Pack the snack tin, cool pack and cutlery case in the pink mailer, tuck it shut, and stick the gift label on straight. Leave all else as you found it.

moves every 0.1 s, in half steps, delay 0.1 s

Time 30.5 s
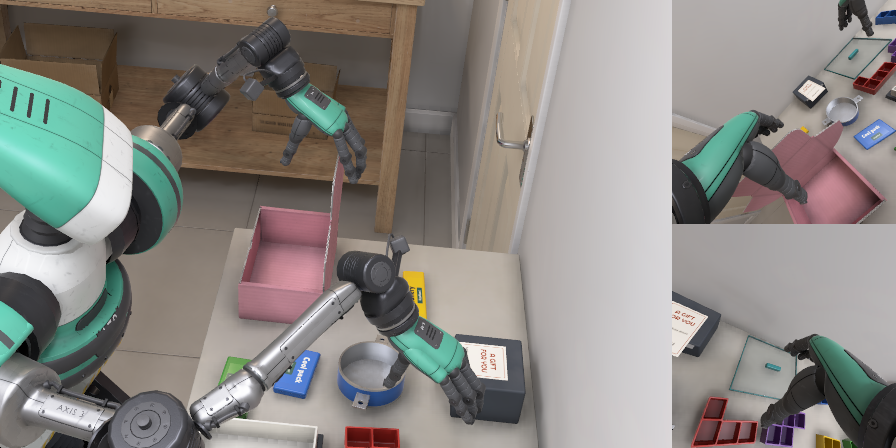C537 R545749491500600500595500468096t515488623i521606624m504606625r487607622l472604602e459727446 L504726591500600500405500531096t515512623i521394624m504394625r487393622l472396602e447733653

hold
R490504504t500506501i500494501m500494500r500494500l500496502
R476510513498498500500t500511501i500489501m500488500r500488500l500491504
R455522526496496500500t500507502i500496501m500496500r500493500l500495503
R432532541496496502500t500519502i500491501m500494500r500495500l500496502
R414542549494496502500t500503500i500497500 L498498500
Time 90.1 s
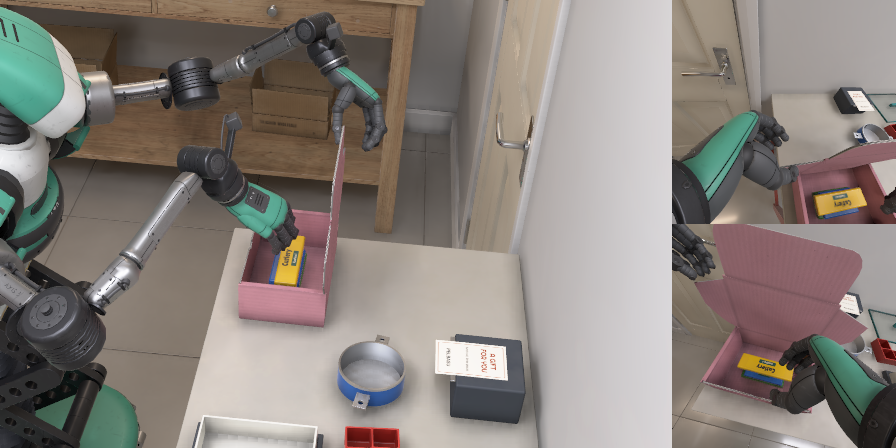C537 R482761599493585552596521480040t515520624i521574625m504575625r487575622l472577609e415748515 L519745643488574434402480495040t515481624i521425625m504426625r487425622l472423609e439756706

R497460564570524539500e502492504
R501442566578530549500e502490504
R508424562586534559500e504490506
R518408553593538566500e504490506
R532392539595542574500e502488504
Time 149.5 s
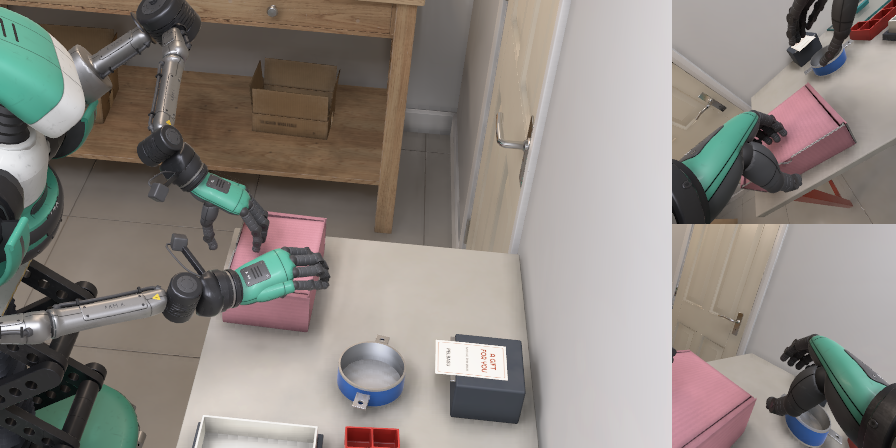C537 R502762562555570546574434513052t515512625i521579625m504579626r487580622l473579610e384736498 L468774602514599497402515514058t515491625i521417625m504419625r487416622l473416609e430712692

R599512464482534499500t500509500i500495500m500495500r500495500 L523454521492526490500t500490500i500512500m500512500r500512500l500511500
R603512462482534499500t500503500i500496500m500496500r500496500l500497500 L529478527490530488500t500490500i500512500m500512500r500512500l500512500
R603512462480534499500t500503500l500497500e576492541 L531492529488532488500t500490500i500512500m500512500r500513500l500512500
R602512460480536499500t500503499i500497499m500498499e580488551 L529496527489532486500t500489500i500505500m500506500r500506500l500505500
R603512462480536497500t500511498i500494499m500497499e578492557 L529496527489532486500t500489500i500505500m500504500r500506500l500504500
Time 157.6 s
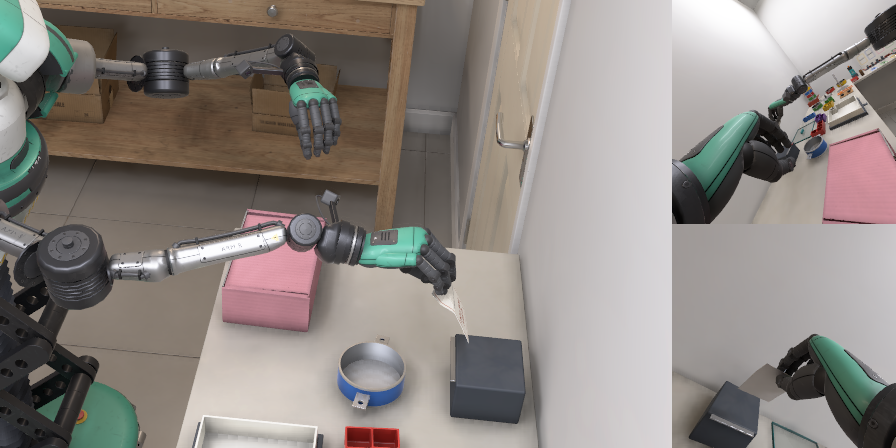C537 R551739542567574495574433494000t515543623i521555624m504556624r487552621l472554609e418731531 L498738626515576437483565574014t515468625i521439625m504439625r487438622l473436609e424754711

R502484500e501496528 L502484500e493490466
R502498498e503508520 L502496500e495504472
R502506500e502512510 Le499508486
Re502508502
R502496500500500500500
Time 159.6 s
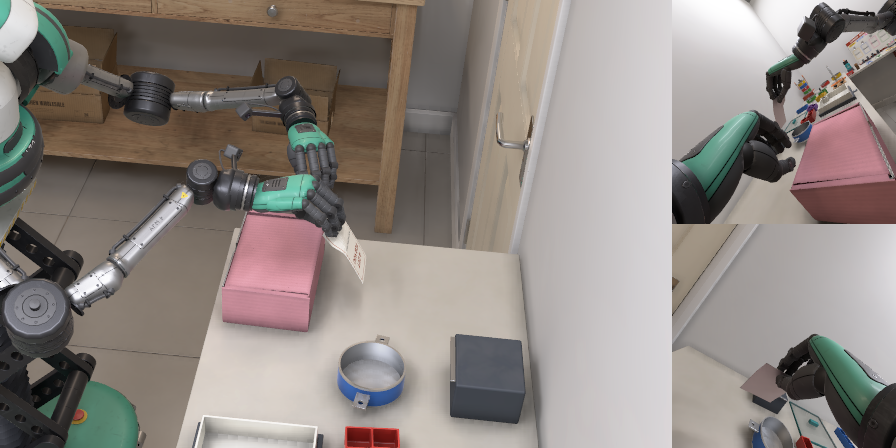C537 R507746583570571493570429492000t515543623i521555624m504556623r487552621l472554609e404752523 L499763626515577438482564575014t515468625i521439625m504439625r487438622l473436609e416766705

R417516579e507518522
R419514577500500498500e509522528
R425514571500500498500e511524532 L500500500
R442512554
R463508535
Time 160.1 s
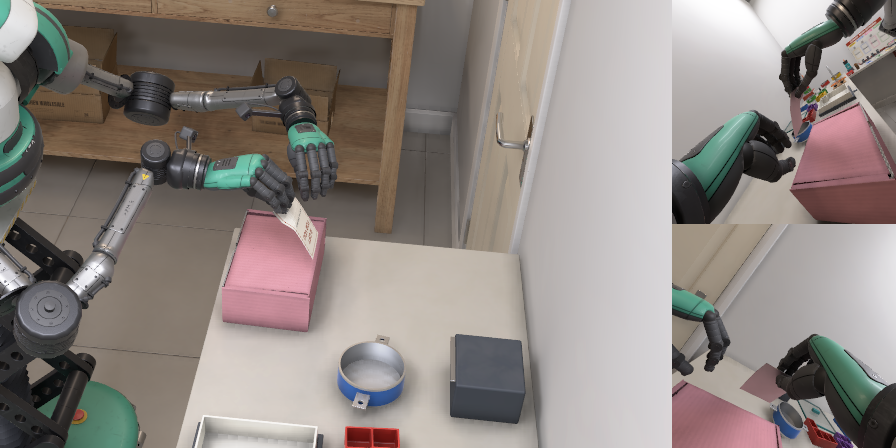C537 R487749600571570492569428492000t515543623i521555624m504556623r487552621l472554609e406758529 L499763626515577438482564575014t515468625i521439625m504439625r487438622l473436609e416766705

R483504517
hold
hold
R502506502500502500500
R504514504502502498500
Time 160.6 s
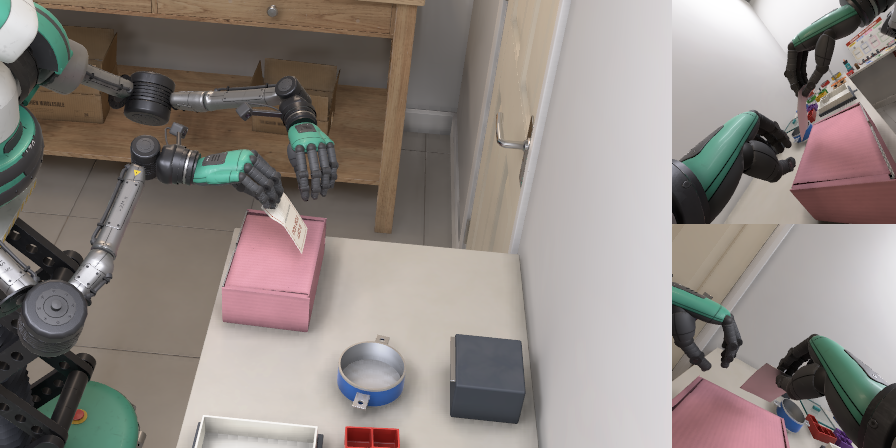C537 R485750603571570492569428491000t515543623i521555624m504556623r487552621l472554609e407759531 L499763626515577438482564575014t515468625i521439625m504439625r487438622l473436609e416766705

R508526506504502498500
R508536506506500500500
R498540504504500500500
R484540503
R472534503e486510493
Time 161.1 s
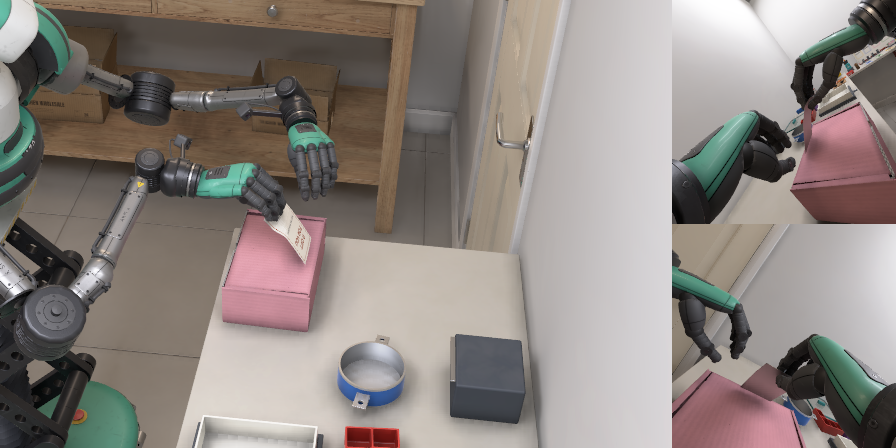C537 R485759604572569493569428489000t515543623i521555624m504556623r487552621l472554609e404763531 L499763626515577438482564575014t515468625i521439625m504439625r487438622l473436609e416766705

R466530503
R468530503
R472536503
R476538503
R480536503
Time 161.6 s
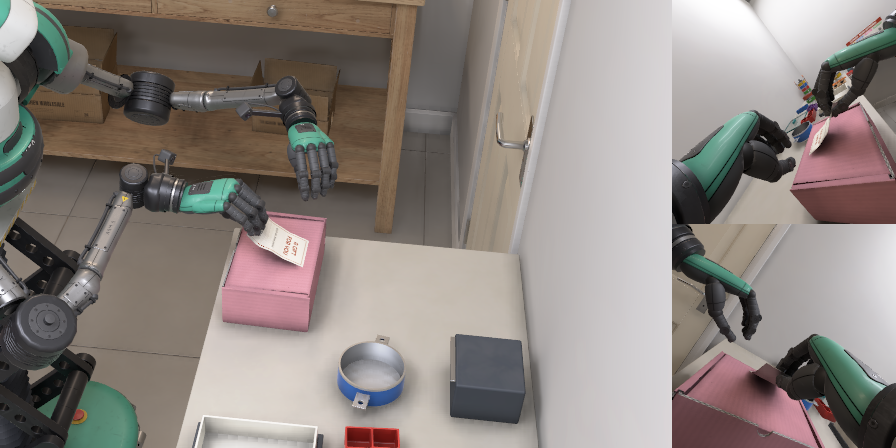C537 R478768605572569493568428489000t515543623i521555624m504556623r487552621l472554609e400767530 L499763626515577438482564575014t515468625i521439625m504439625r487438622l473436609e416765705

R486528503
R490518502
R496510500
hold
hold
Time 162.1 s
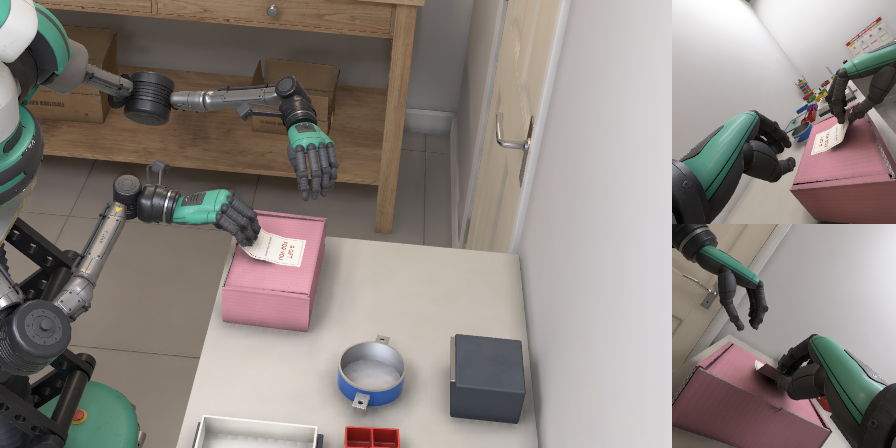C537 R476773605572569493569428489000t515543623i521555624m504556623r487552621l472554609e398769530 L499763626515577438482564575014t515468625i521439625m504439625r487438622l473436609e416765705

hold
L495504484
L491510462
L481518433500502500500
L476524411e503514470
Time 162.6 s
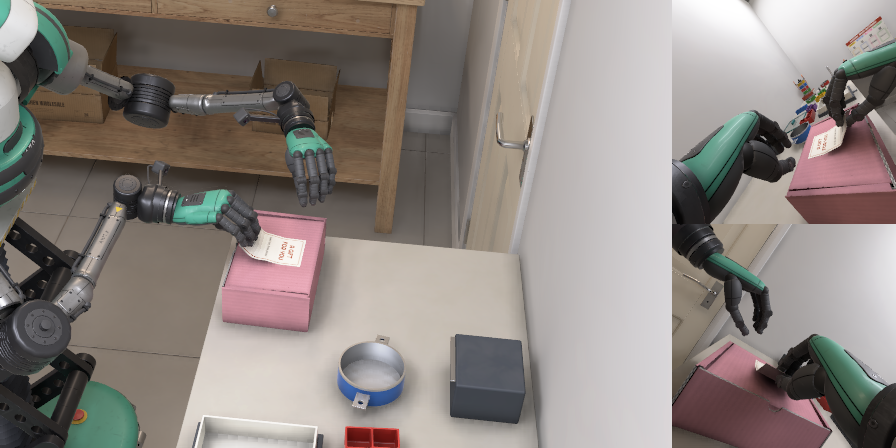C537 R476773605572569493569428489000t515543623i521555624m504556623r487552621l472554609e398769530 L497765619514577437483564575014t515468625i521439625m504439625r487438622l473436609e416767702

L474530399e505514464
L474532401
L481532433
L491534470
L498528496
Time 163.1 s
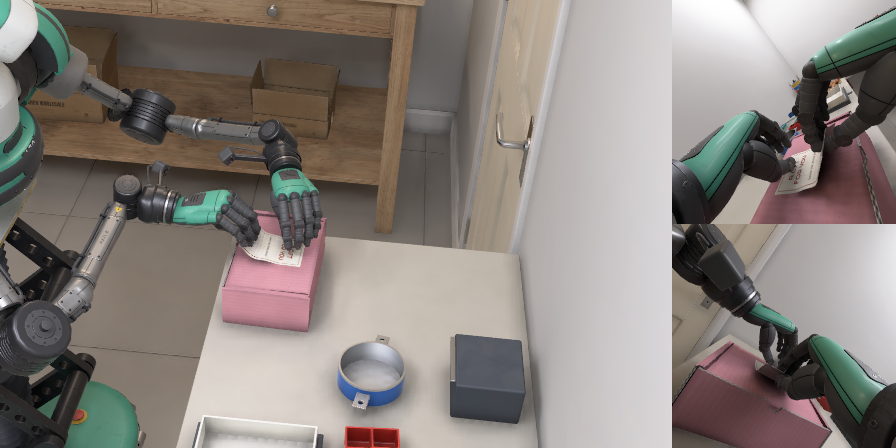C537 R476773605572569493569428489000t515543623i521555624m504556623r487552621l472554609e398769530 L492773599514577437483564575012t515466624i521439625m504439625r487438622l473436609e416771694

Rt500504499i500498499 L498520500
Rt500501500i500499500m500499500 Lt499505501
Rt501500500i500501500m500501500r500501500 Lt499508502
Rt501499500i500501500m500502500r500502500l500502500 Lt500510502
Rt500498500i500502500m500502500r500503500l500503500 Lt500512503
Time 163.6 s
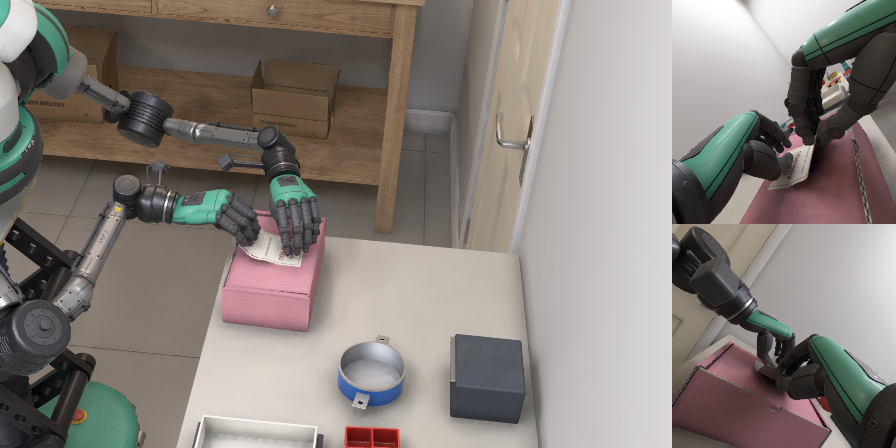C537 R475773605572569493569428489000t515542623i521556624m504557623r487553621l472555609e398769530 L492774599515576437483565574007t515461622i521439625m504439625r487438622l473436609e416772694

Rt500497500i500503500m500503500r500503500l500503500 Lt500513503
Rt500491500i500506500m500506500r500507500l500507500 L500510500t500514503
Rt501488500m500506501r500510501l500508500 Lt500515504
Rt501487501i500504501m500503502l500508500 Lt500516504
Rt501490500i500503501m500501501 Lt499517504
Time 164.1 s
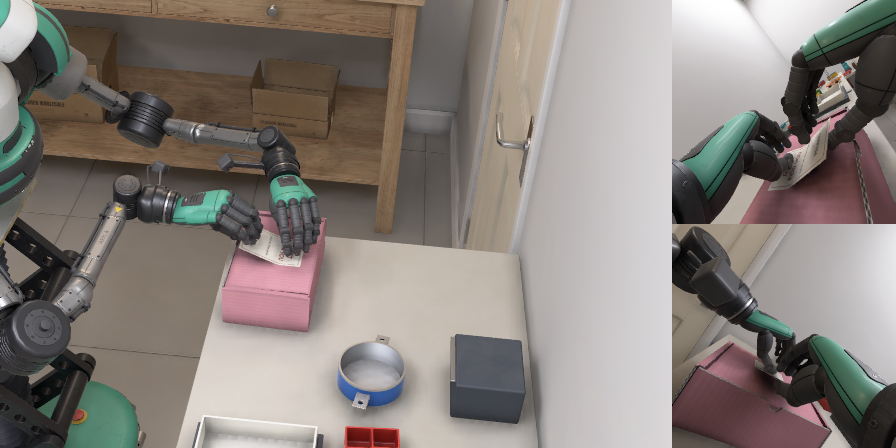C537 R476773605572569493569428489018t515530624i521562625m504564625r487563621l472565609e398769530 L492774599515576437483565574008t516462623i521439625m504439625r487438622l473436609e416772694

Rt501493501 Lt499518503
Rm500501500 Lt499519503
Rt500501500 Lt499520503
Rt499505500
Lt499521503
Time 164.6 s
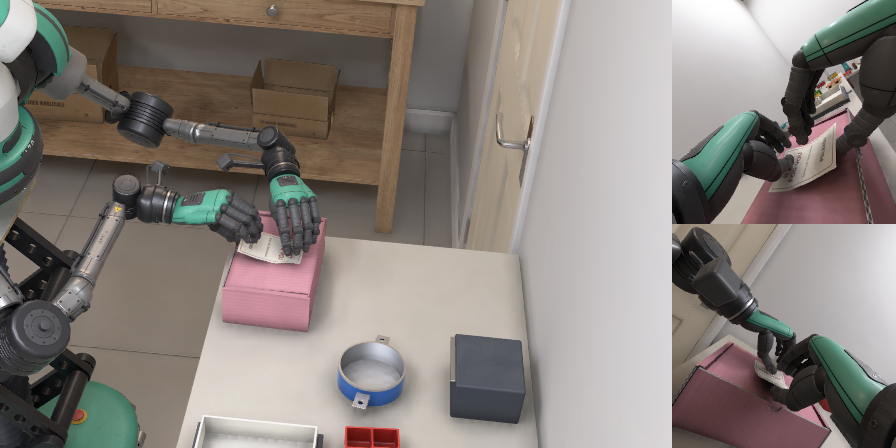C537 R475773605572569493569428489023t515526624i521564625m504564625r487564622l472567609e398769530 L492774599515576437483565574010t515464623i521439625m504439625r487438622l473436609e416772693

hold
Lt499522503
Lt499523503
R504500500
Lt499524503
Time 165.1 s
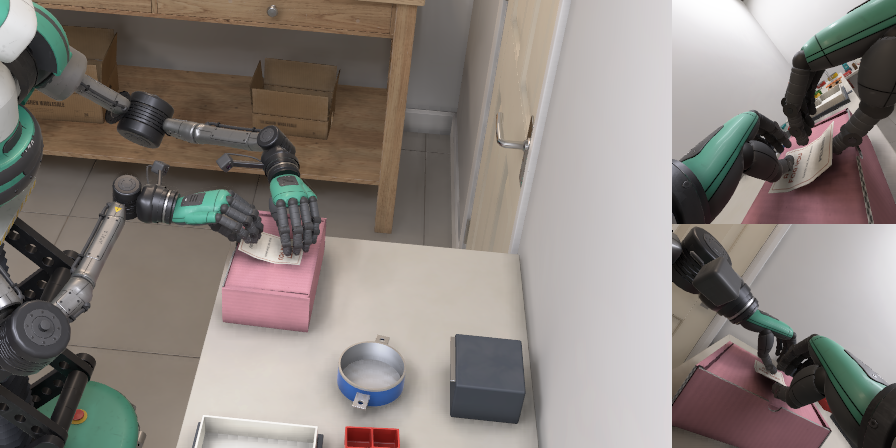C537 R475773605572569493569428489020t515529624i521564625m504564625r487564622l472567609e398769530 L492773599515576437483565574011t515465623i521439625m504439625r487438622l473436609e416772693

hold
Lt500525503
hold
R500500502 L500514504t500526503
R496500502 L500512504
R492498502e502496498 L500512504
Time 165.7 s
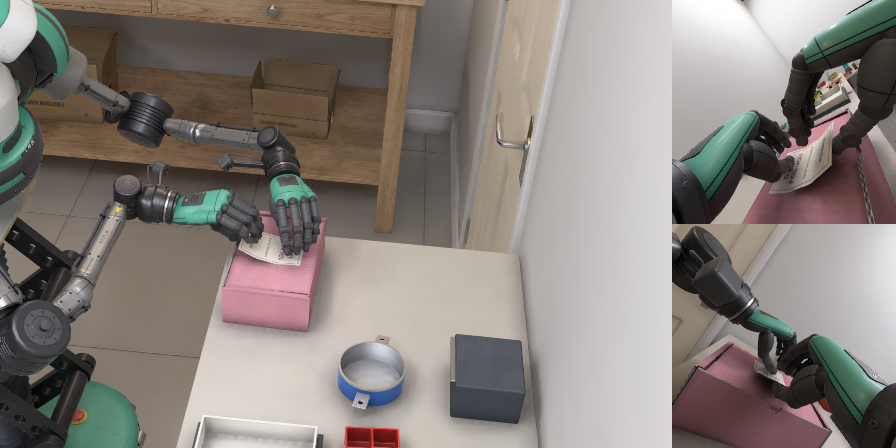C537 R475773605572569493569428489020t515529624i521564625m504564625r487564622l472567609e398769530 L492773599515576437483565574012t515466624i521439625m504439625r487438622l473436609e416771693

R486496503e502496496
R480494495502498500500 L500514504
R475494481506494500500 Lt499524503
R484496453512486500500
R499498422518478501500
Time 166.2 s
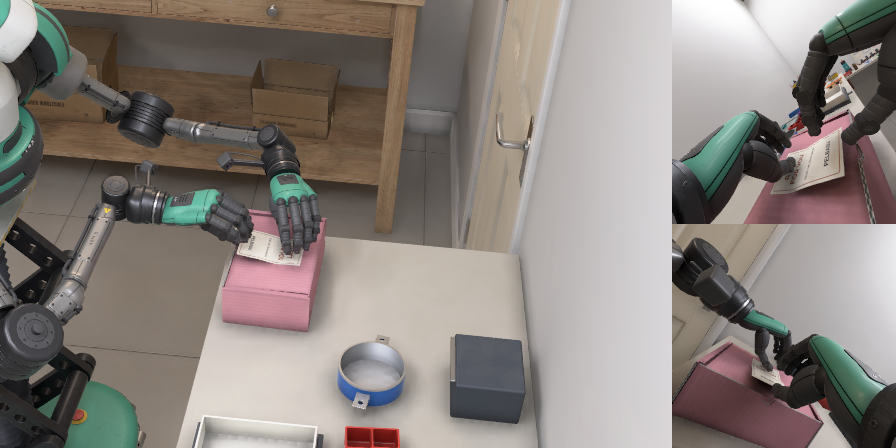C537 R470772601572569500569428489020t515529624i521564625m504564625r487564622l472567609e393766522 L492773599515576436483565574014t516468625i521439625m504439625r487438622l473436609e416771694

R510498402522472501500e407420384 Lt499523502
R514498395524470499500e400404394
R513506413520476499500
R508520446512484502500 Lt499522501
R505526476506492502500
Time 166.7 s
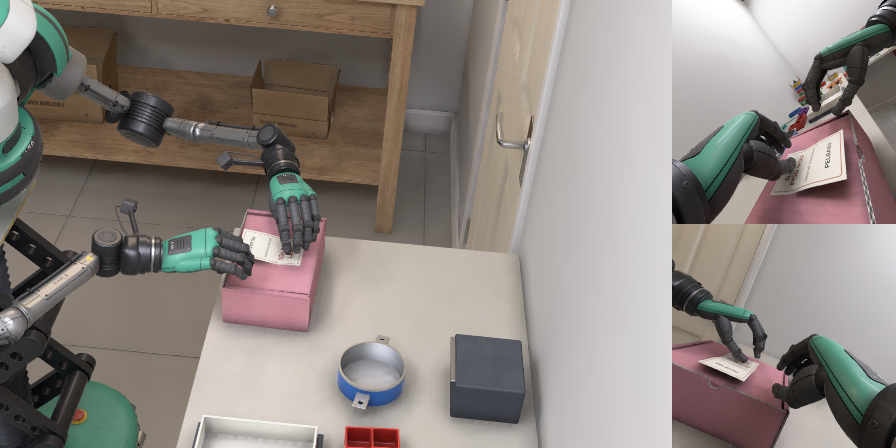C537 R472773580569567527571430492020t515529624i521564625m504564625r487564622l472567609e372749501 L492773599515576437483565574014t515468625i521439625m504439625r487438622l473436609e416771694

R504522494 Lt499521501
R504514500
R502506502500500500500
hold
Lt499520502
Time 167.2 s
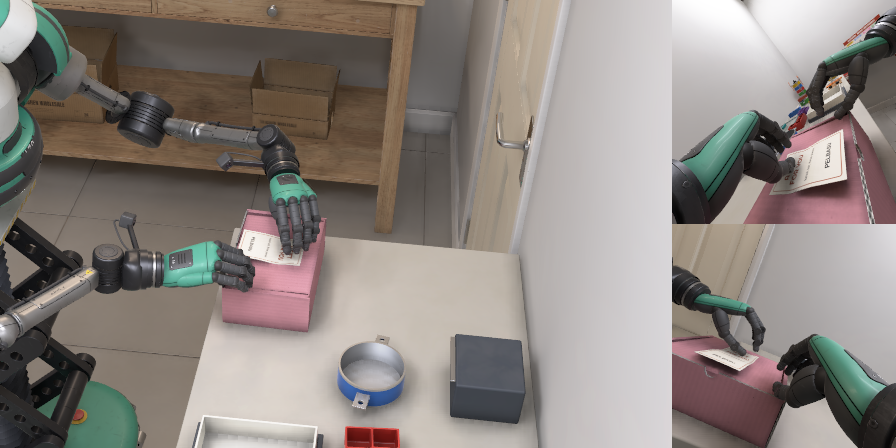C537 R473775579569567528571430492018t515531624i521564625m504564625r487564622l472567609e371749500 L492773599515576437483565574014t515468624i521439625m504439625r487438622l473436609e416771694

hold
R502506500t500497500 L496514504
R502510500t500496501 L486512507t499520503
R502512500 L470510511t499519503
Rt499494501 L452508512
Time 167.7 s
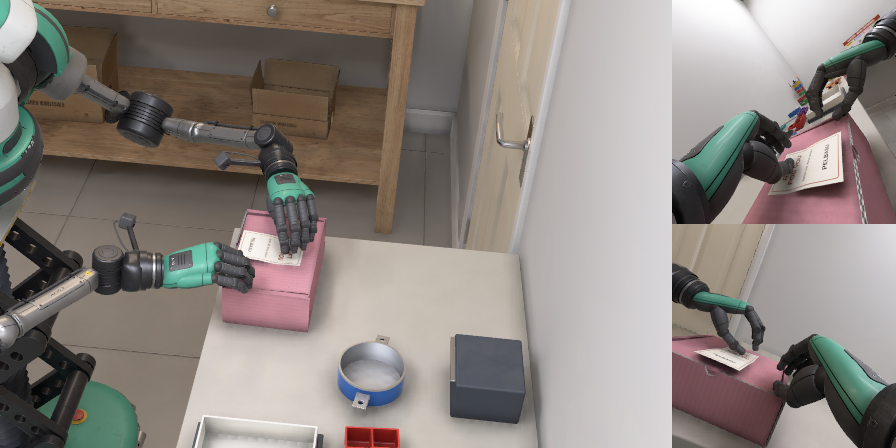C537 R472776579569567528571430492015t516534623i521564625m504564625r487564622l472567609e371749500 L489772599515576437483565574015t512470624i521439625m504439625r487438622l473436609e414772696

Rt499492502 L440508504t503517502
Rt499490502 L437510488
L443510486502502502500t506513501
Rt499488502 L454512498t507511501
Rt498488503 L471512521t507509501
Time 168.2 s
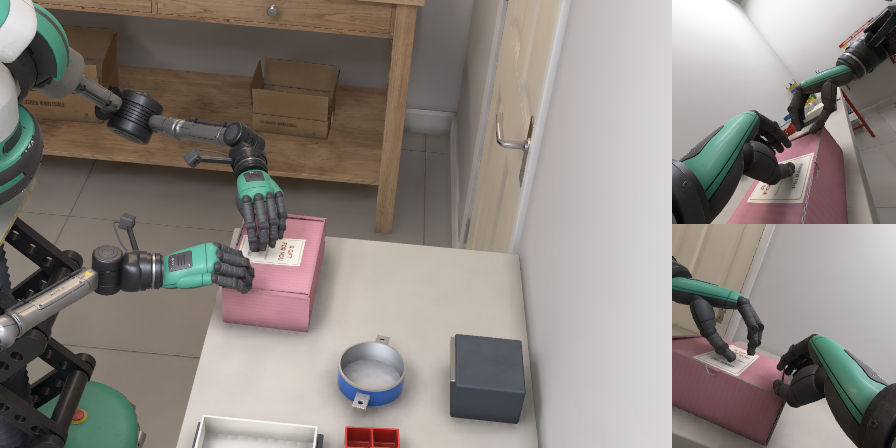C537 R472776579569567528571430492015t516534623i521564625m504564625r487564622l472567609e371749500 L475772599515577437484564575020t513474625i521439625m504439625r487438622l473436609e408776703

Rt498487503 L490510546t506507501
Rt497486503 L512508554t504507501e487492531
R504508502t497485502 L534508545t502506501
Rt497485502 L551506524t499505501
Rt497484502 L562506508t496504501
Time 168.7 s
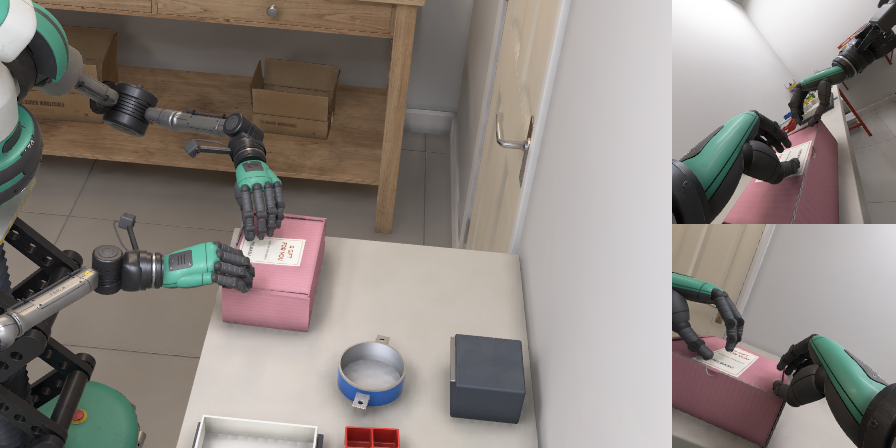C537 R472776579569567528571430492016t515533624i521564625m504564625r487564622l472567609e371749500 L478773608514577437483564575018t522472625i521439625m504439625r487438622l473436609e407774707

L570506495t494504501
Rt498483502 L572508493t493503501
Rt498482502 L563508485t492503501
L549506472t492504501
Rt498481502 L530506457t493505501
